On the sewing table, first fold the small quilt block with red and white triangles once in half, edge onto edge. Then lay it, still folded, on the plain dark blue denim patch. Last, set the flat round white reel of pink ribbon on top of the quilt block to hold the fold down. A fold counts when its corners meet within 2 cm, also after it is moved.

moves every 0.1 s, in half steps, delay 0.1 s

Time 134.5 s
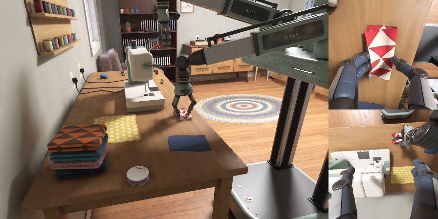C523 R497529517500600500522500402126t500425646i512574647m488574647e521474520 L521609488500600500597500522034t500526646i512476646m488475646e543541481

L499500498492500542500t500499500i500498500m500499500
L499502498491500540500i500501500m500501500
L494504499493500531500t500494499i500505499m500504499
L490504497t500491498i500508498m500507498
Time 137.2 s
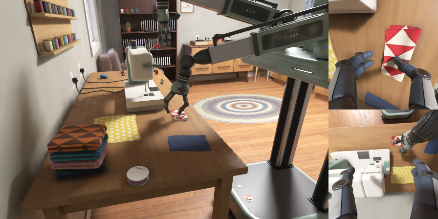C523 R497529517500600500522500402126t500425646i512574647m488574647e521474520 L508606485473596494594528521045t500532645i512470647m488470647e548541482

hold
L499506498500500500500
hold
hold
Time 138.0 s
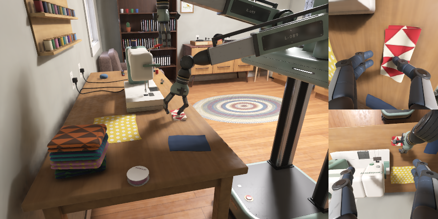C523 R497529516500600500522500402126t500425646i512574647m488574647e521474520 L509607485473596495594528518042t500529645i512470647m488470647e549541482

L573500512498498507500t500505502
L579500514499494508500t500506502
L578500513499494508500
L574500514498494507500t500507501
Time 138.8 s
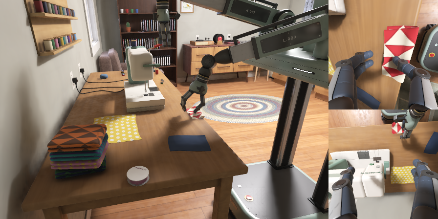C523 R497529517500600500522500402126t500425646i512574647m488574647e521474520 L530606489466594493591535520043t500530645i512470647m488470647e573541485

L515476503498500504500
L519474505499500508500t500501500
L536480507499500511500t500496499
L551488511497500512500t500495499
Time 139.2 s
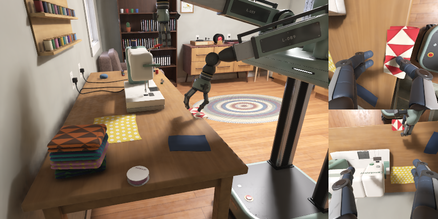C523 R497529517500600500522500402126t500425646i512574647m488574647e521474520 L534603490464593492590537521050t500537646i512470647m488470647e578538486

L556496510497500512500
L547502509497500510500t500498500
L529502505498500507500
Lt500499500
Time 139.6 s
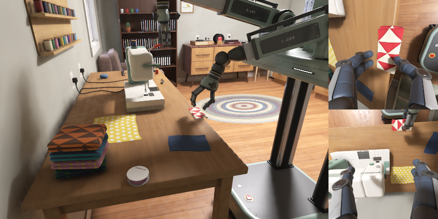C523 R497529517500600500522500402126t500425646i512574647m488574647e521474520 L542602492457590490588544520046t500533645i512470647m488470647e589538487

hold
hold
hold
L500510500500502500500t500505500i500495500m500495500
L500522500500506500500
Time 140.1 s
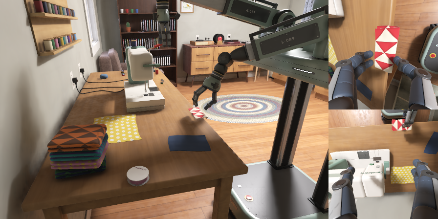C523 R497529517500600500522500402126t500425646i512574647m488574647e521474520 L543602492456589490587546520045t500532646i512470647m488470647e591538488

L500534500500508500500
L498538501500508500500
L499536498
L497530500m500499500
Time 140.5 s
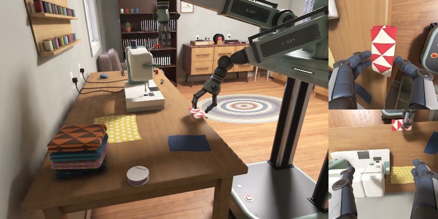C523 R497529517500600500522500402126t500425646i512574647m488574647e521474520 L543607493455589491588546516054t500536646i512465647m488465647e591542487

L490522497
L482514496
L474506495
L471500495
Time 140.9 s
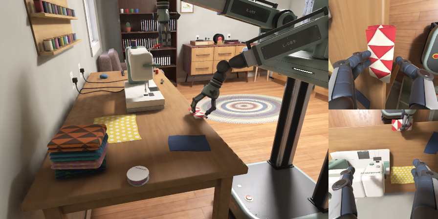C523 R497529517500600500522500402126t500425646i512574647m488574647e521474520 L542612492455589492588546515055t500537646i512465647m488465647e589546487

L479488496
L489476499
L497468500
L500468500t500495500i500505500m500505500
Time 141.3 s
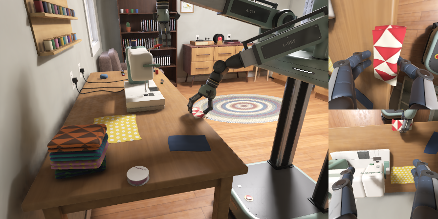C523 R497529517500600500522500402126t500425646i512574647m488574647e521474520 L538611492455589492588545515055t500537646i512465647m488465647e586545487

L502476499
L504484499t500495500i500505500m500505500
L506494501t500495500i500505500m500505500
L506498501t500495500i500505500m500505500
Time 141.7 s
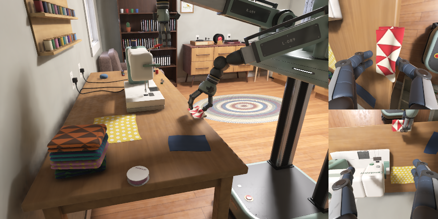C523 R497529517500600500522500402126t500425646i512574647m488574647e521474520 L538606492455589492588545515046t500532646i512469647m488469647e586542487

L506500501t500495500i500505500m500505500
L506502501t500495500i500505500m500505500
L506502501t500495500i500505500m500505500
L506502501t500495500i500505500m500505500
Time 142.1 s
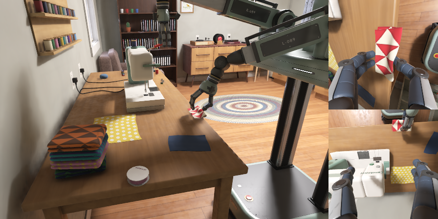C523 R497529517500600500522500402126t500425646i512574647m488574647e521474520 L539606492455589492588546515035t500526646i512475647m488475647e587542487

Lt500495500i500505500m500505500
L506500501t500495500i500505500m500505500
L506502501t500495500i500505500m500505500
L506502501t500495500i500505500m500505500
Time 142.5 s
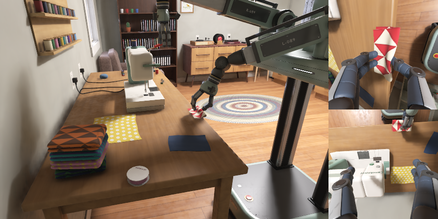C523 R497529517500600500522500402126t500425646i512574647m488574647e521474520 L540607492455589492588546515021t500520646i512481647m488481647e588542487

L504502499t500495500i500505500m500505500
L504500499t500495500i500505500m500505500
L506500501t500495500i500505500m500505500
L506500501t500496499i500503499m500503499
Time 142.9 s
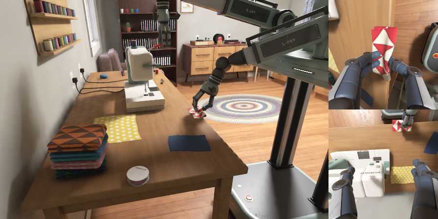C523 R497529517500600500522500402126t500425646i512574647m488574647e521474520 L541607492455589492588546515010t500514646i512487647m488487647e589543487

Lt500499500i500501500m500501500
Lt500495498i500504499m500504499
Lt500501500i500499500m500499500
Lt500497499i500502499m500502499
Lt500502501i500499501m500500501
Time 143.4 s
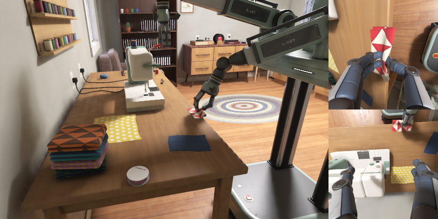C523 R497529517500600500522500402126t500425646i512574647m488574647e521474520 L541608492455589492588546515004t500510645i512490647m488490647e589543487

Li500500501
Lt500499500i500501500m500501500
Lt500501500i500501500m500500499
Lt500496500i500505500m500506500
Lm500504500
Lt500496500i500505500m500504500
Lt500495500i500506500m500506500
Lt500495500i500506500
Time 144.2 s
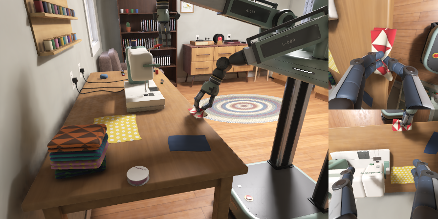C523 R497529517500600500522500402126t500425646i512574647m488574647e521474520 L541608492455589492588546515000t500508646i512494647m488493647e589543487

Lt500496499i500506499m500506499
Lt500494497i500506497m500506497
Lt500491496i500508496m500507496
L499494498501510502500m500507497
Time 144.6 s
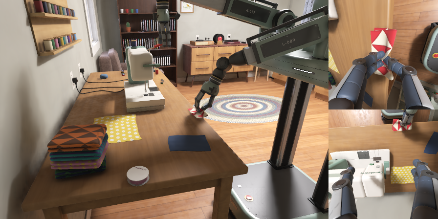C523 R497529517500600500522500402126t500425646i512574647m488574647e521474520 L541608492455589492588546515000t500508647i512495648m488495648e589543487

L495488494501524504500
L487484487501538507500
L479488483499544508500
L473494478499548508500
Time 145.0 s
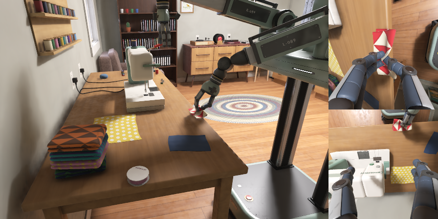C523 R497529517500600500522500402126t500425646i512574647m488574647e521474520 L540606491452588499588548503000t500508647i512495648m488495648e590542484

L472498474502548509500
L474498470502548509500
L474498467503548510500
L475498464502550509500
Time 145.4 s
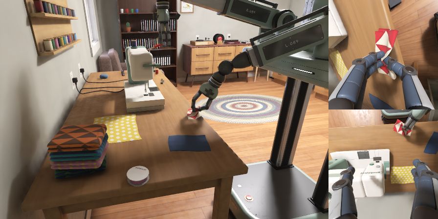C523 R497529517500600500522500402126t500425646i512574647m488574647e521474520 L536606487450586513583552479000t500508647i512495648m488495648e588542474

L475500461502550506500
L474500460501550504500
L475500458501550502500
L477498457500550500500
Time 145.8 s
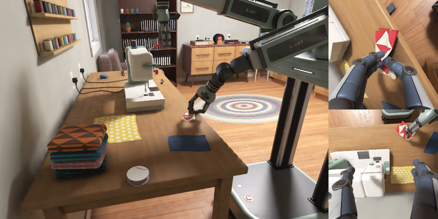C523 R497529516500600500522500402126t500425646i512574647m488574647e521474520 L531606481453584528572555457000t500508647i512495648m488495648e583544463

L479498453500550500500
L479498450500548500500
L481498449500548500500
L481496446500548500500
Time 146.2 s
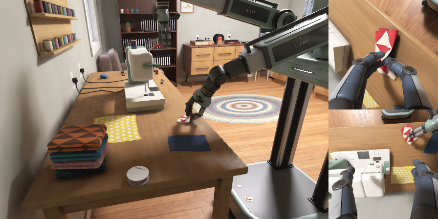C523 R497529516500600500522500402126t500425646i512574647m488574647e521474520 L528606473463584540557555439000t500508647i512495648m488495648e575545451

L481496439498550501500
L480494432498550501500
L482494428500550500500
L482494425500548500500
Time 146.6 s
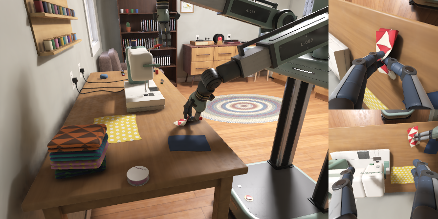C523 R497529516500600500522500402126t500425646i512574647m488574647e521474520 L525605462478584550534555423000t500508647i512495648m488495648e561545435

L484496424500548500500
L486496420500548500500
L486498417499548498500
L488500416497540500500
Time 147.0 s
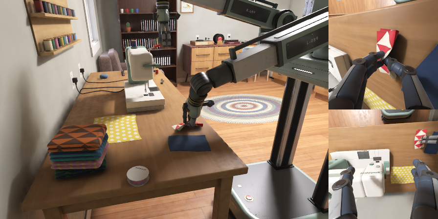C523 R497529516500600500522500402126t500425646i512574647m488574647e521474520 L523605450491584554514555418000t500508647i512495648m488495648e553546425

L491500416492528499500
L495500415486516498500
L498500416482506499500
L499502417480502500500
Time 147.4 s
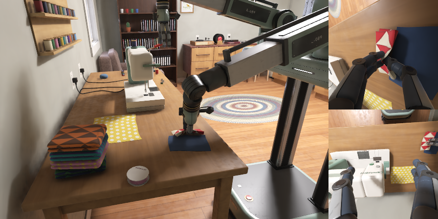C523 R497529516500600500522500402126t500425646i512574647m488574647e521474520 L522605434500587549501549413000t500508647i512496648m488495648e544545412

L499504420480500500500
L497506431480500500500
L498508446479500499500
L500508464483500501500
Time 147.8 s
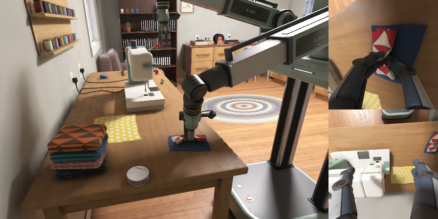C523 R497529516500600500522500402126t500425646i512574647m488574647e521474520 L522607421500592539501539408000t500508647i512495648m488495648e544543406

hold
hold
L502500499497500500500
hold
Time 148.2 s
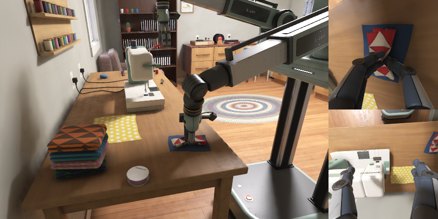C523 R497529516500600500522500402126t500425646i512574647m488574647e521474520 L522607419500594535500535406000t500508647i512495648m488495648e544543407

hold
L500498500484500499500i500507497
L499498498470500500500t500499498i500500498m500500498
L500496500460500501500t500512499i500487499m500487499
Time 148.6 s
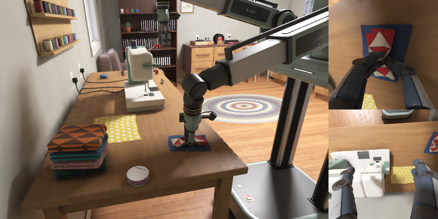C523 R497529516500600500522500402126t500425646i512574647m488574647e521474520 L522608419500595530501530405000t500508647i512495648m488495648e544543408

L500498500457500500500t500520499i500482499m500478499
L500500497456500502500t500520500i500479500
L500500497457500500500t500512500m500487500
L500498497466500501500m500494500
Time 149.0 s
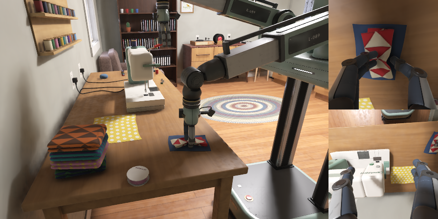C523 R497529516500600500522500402126t500425646i512574647m488574647e521474520 L522608418500600506501506400033t500526646i512477647m488476647e545540419

L499496496476500501500
hold
L499498493
L499498493497500500500
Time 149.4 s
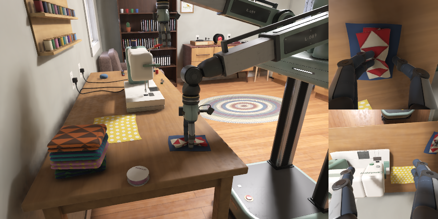C523 R497529516500600500522500402126t500425646i512574647m488574647e521474520 L522608417500600492501492400040t500529646i512472647m488472647e545540427

L501496492t500505500i500494500m500495500
L499488493502500499500t500517500i500482500m500483500
L501476494504500499500t500517500m500483500
L501460494507500499500
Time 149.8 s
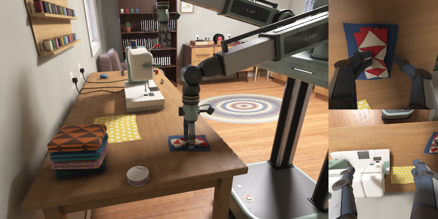C523 R497529516500600500522500402126t500425646i512574647m488574647e521474520 L522607415500600492501492400059t500539646i512462647m488463647e545540426

L502448499508500501500
L502440506508500501500
L501438514507500499500
L502448519507500499500
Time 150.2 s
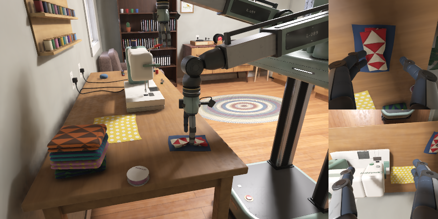C523 R497529516500600500522500402126t500425646i512574647m488574647e521474520 L522598416500600496501496400075t500547646i512455647m488455647e545533424

L500460520507500499500i500499500
L500476513
L501488507
hold
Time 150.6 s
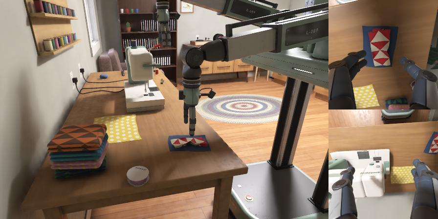C523 R497529516500600500522500402126t500425646i512574647m488574647e521474520 L522592418500600500501500400075t500547646i512454647m488455647e546527424

hold
hold
L484488482499494508500t500506500i500494500m500493500
L469480463498486517500t500508500i500492500m500491500
L449476441496480524500
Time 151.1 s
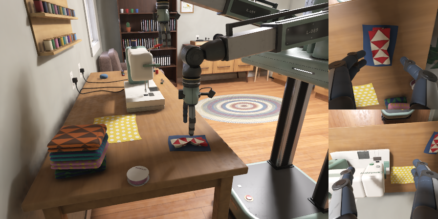C523 R497529516500600500522500402126t500425646i512574647m488574647e521474520 L520591416496600499504500400085t500551646i512450647m488450647e546526423

L434482425494478525500
L421486412494478525500
L415492404495478526500
L411496402495478526500
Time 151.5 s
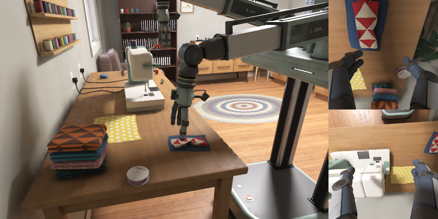C523 R497529516500600500522500402126t500425646i512574647m488574647e521474520 L507588402483598495517498401091t500554646i512447647m488446647e541525413

L410500400494478528500
L414504402492478526500
L418508407492478526500
L428514417494478525500
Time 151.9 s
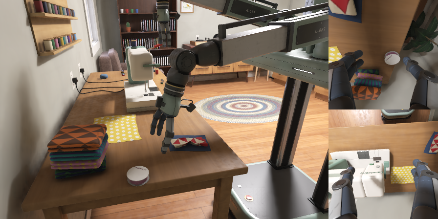C523 R497529516500600500522500402126t500425646i512574647m488574647e521474520 L494589387471595489528498404091t500554646i512447647m488446647e535526404

L439518431495480526500
L455522449496484521500
L470522465497488515500
L482514481
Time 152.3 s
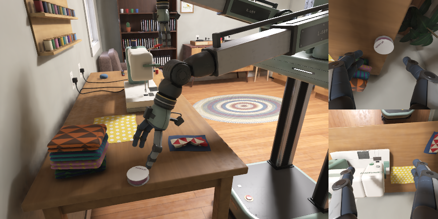C523 R497529516500600500522500402126t500425646i512574647m488574647e521474520 L483592375460590483539500408091t500554646i512447647m488446647e531532396

hold
L499502498
hold
hold
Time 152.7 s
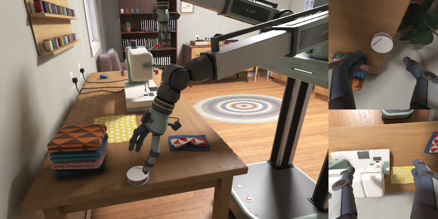C523 R497529516500600500522500402126t500425646i512574647m488574647e521474520 L482594374458589482541500409091t500554646i512447647m488446647e530534395

hold
hold
hold
L500498503
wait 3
L497512500498500501500t500498500
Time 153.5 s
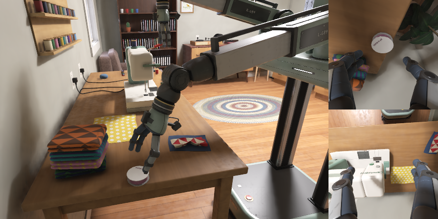C523 R497529516500600500522500402126t500425646i512574647m488574647e521474520 L482594374458589482541500409091t500554646i512447647m488446647e530535395

L493528501t500499500i500501500m500502500
L491546502500502503500
L491552502500502503500
L494552499i500501500
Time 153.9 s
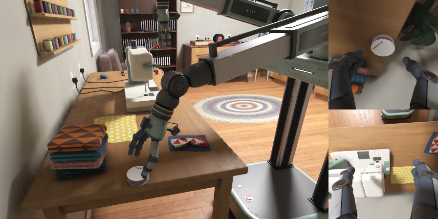C523 R497529516500600500522500402126t500425646i512574647m488574647e521474520 L480599374457588481540500408089t500553646i512447647m488447647e529538395

L497546500t500496500i500504500m500504500
L498536501
L501528502t500496500i500504500m500504500
L500516500i500504500m500504500
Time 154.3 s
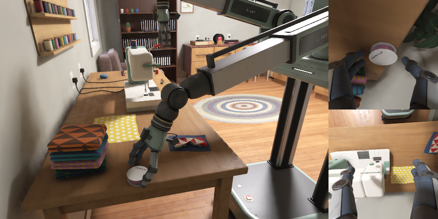C523 R497529516500600500522500402126t500425646i512574647m488574647e521474520 L480607374457588481540500408083t500550646i512450647m488451647e528546395

Lt500498500
Lt500498500
Lt500499500i500503500m500502500
Lt500495500i500507500m500505500
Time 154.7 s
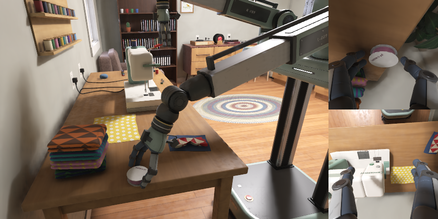C523 R497529516500600500522500402126t500425646i512574647m488574647e521474520 L480608374456588482540501408079t500548646i512451646m488454647e529547395

Lt500492500i500509500m500507500
Li500510500m500507499
Lt500492499i500512500m500507499
Lt500493499i500512500m500507499
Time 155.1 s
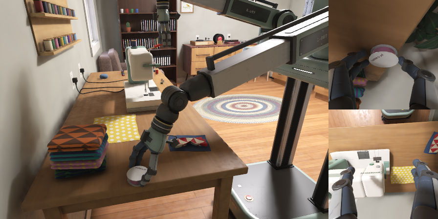C523 R497529516500600500522500402126t500425646i512574647m488574647e521474520 L480608374456588482540501408066t500541646i512455646m488461646e528547395

Lt500492499i500512500m500507500
Lt500493499i500510500m500509500
L502502499t500492499m500511499
L502498499
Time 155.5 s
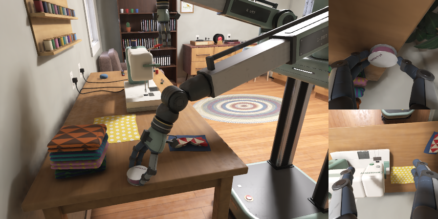C523 R497529517500600500522500402126t500425646i512574647m488574647e521474520 L480608374456588482540501408059t500538645i512462646m488462647e528547395

L503490498t500492499
L502476499497500500500
L502460499
L500446500
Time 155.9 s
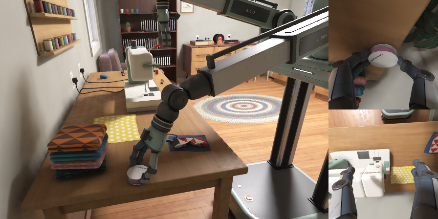C523 R497529516500600500522500402126t500425646i512574647m488574647e521474520 L480606374456588481540500408058t500538645i512463646m488463646e529546395

L500440500
L500456500
L500474500
hold
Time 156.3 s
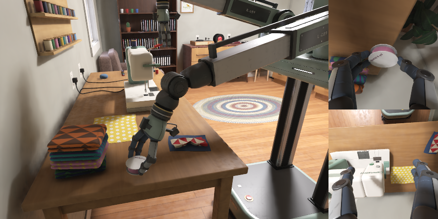C523 R497529516500600500522500402126t500425646i512574647m488574647e521474520 L480598374456588481540500408058t500538645i512463646m488463646e529538395

hold
hold
L513494513500502500500
L525490529500506500500
L540488545500508500500
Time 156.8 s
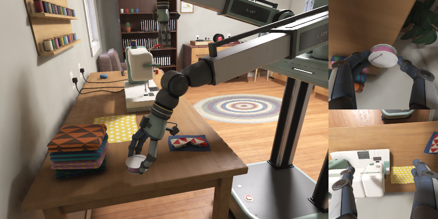C523 R497529516500600500522500402126t500425646i512574647m488574647e521474520 L481597375456588481539500408058t500538645i512463646m488463646e531538397

L550490558500510500500
L561492569500510500500
L569494578500510500500
L573496585500510500500
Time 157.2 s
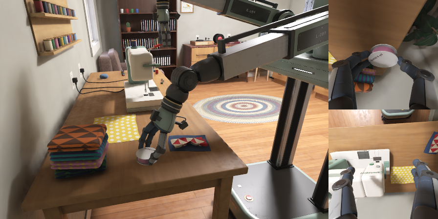C523 R497529516500600500522500402126t500425646i512574647m488574647e521474520 L489596385455588484534500406058t500538645i512463646m488463646e541536406

L576498588500510500500
L577498590502508499500
L578500591502508499500
L577502590502508499500
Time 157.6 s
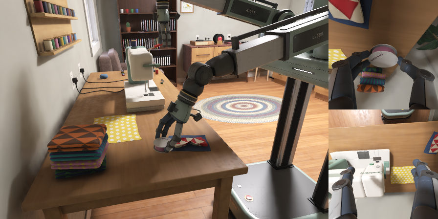C523 R497529516500600500522500402126t500425646i512574647m488574647e521474520 L500595398454588486530500404058t500538645i512463646m488463646e551536415

L576506588500510500500
L568508581500510500500
L562512573500508500500
L551518559
